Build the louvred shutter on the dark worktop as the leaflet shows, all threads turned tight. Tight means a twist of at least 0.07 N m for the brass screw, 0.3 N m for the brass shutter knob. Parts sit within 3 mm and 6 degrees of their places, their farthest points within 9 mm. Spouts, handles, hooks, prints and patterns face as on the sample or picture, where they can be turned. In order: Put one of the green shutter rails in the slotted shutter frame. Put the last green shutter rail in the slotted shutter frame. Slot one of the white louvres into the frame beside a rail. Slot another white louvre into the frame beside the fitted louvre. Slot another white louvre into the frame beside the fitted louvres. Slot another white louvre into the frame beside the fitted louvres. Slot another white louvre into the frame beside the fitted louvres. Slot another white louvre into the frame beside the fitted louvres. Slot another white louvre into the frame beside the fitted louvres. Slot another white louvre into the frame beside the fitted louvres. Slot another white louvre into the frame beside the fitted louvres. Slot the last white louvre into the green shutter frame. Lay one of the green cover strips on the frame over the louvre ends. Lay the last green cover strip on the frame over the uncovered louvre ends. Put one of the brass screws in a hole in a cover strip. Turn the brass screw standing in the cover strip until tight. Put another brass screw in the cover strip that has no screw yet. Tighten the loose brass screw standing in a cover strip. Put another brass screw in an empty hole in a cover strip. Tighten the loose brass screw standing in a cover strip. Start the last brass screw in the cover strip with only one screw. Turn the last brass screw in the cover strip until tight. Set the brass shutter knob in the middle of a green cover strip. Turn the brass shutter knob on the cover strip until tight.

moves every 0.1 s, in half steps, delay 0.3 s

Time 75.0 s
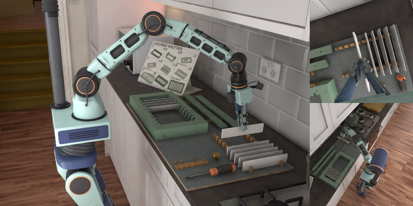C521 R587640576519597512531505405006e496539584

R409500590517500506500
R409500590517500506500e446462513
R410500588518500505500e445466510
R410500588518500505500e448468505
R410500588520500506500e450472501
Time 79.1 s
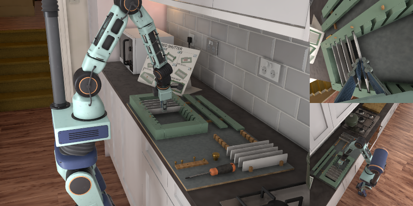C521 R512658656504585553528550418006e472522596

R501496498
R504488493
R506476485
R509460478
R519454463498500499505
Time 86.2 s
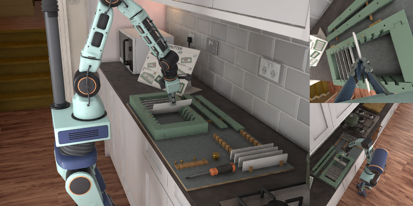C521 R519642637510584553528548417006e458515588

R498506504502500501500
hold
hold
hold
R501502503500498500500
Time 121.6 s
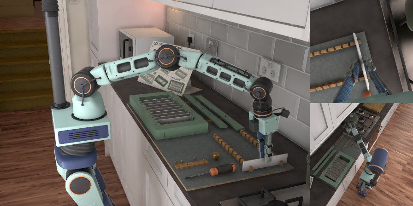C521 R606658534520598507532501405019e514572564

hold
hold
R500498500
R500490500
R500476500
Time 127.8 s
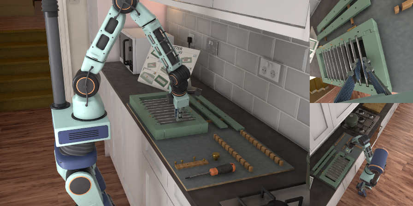C521 R530648612504585552534548419014e471521585

R580502584480434483500
R580502584480434483500
R581502587481434481500
R583502588481432481500
R584500586481432481500
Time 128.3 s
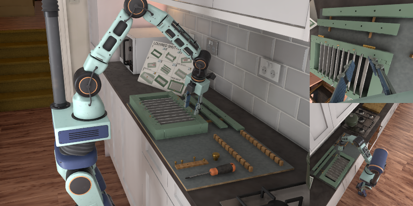C521 R549645630491593535578528444051e485531599

R584502586481434479500
R582502585481436479500
R573510576484442483500
R560522562487452486500
R542532540492468489500
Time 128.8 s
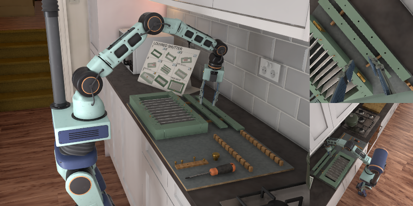C521 R571645654493599510600508500051e499554617

R523538521496484494500
R512536508500494496500
R505528503
R500514500
hold
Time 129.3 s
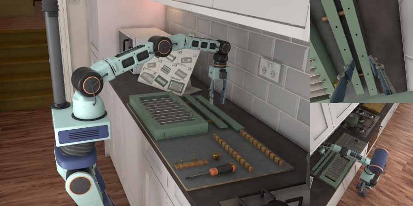C521 R582653666500600499595501531051e505575625

hold
R502504501
R502508501
R500514500503500499500
R500518500
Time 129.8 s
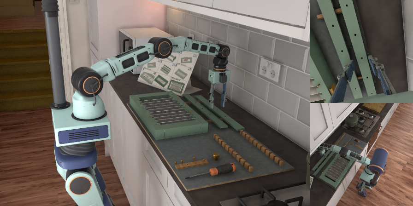C521 R582656666501600499595499532051e505575625

R502520501502500496500
R503522504502500496500
R501514503
R500508500
hold
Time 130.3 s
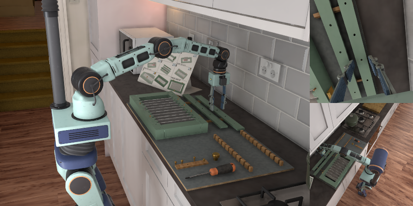C521 R583660666502600501595497532051e505574625

hold
R500500500500500500460
R500500500500500500460
R500500500500500500460
R500500500500500500460
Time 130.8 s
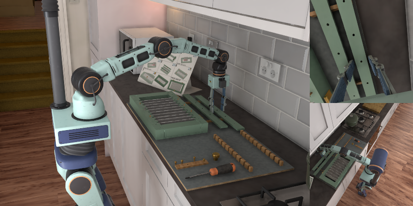C521 R583662666503600501595497532051e505574625

hold
hold
hold
R500492500
R500482500
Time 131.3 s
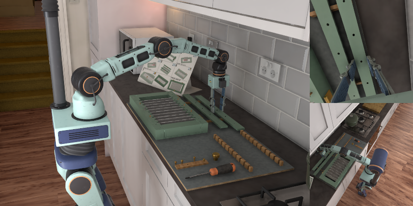C521 R583662666503600501595497532039e505574625

R502466501
R500452500
R494440499
R485438499
R467450499e464436500
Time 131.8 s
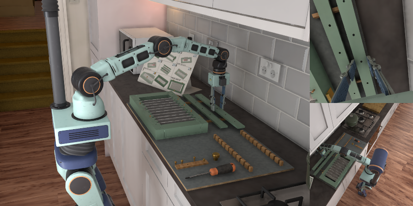C521 R583657667503600501595497532039e504571625

R445464497500500500500e453416500
R422480494e439406496
R405492492e432408492
R396498492e429416490
R396500492
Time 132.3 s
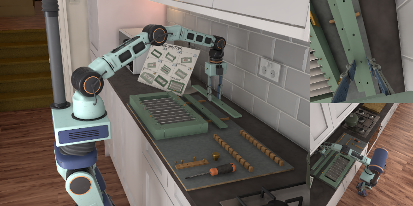C521 R574644666503600502595496532039e494552624

R403506491499500502500
R416508493
R437510495
R459512497
R480512499
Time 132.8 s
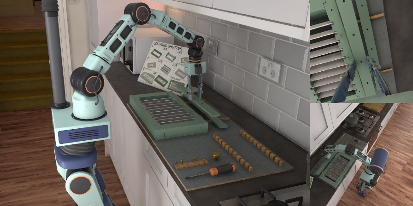C521 R545645664504600502595495532039e477534621

R493508501
hold
hold
R501500498
hold
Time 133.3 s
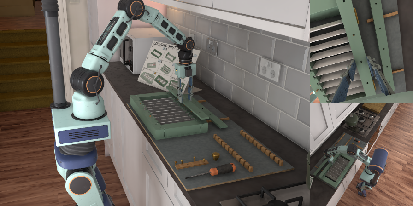C521 R539647663503600502595496532039e474532620

R500500500
R499502502
R497504501
R498508499501500498500
R498510499
R497512501
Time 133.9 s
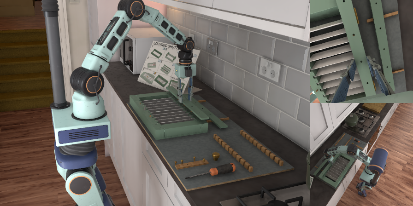C521 R539648663503600502595496532039e474532621

R497514501
R500516500
R501514498
R500510500
R500508500
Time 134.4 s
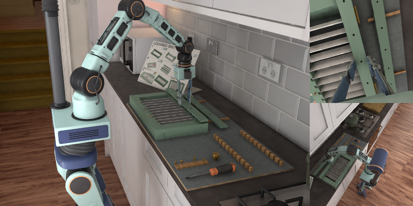C521 R539651663504600502595495532039e475533621

hold
hold
R500506500500500500513
hold
hold
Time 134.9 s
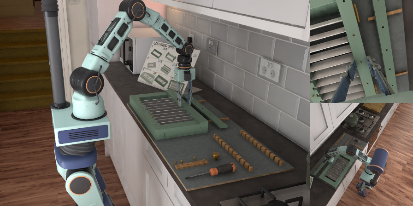C521 R539652663504600502595496532039e476533622

hold
hold
R500500500
R500496500
R500488500
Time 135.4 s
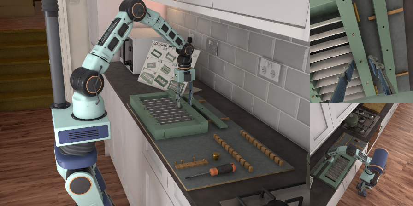C521 R539653663504600502595496532052e476534622

R504478502
R512468504
R529468508499500502500
R552472518
R573486524498500504500
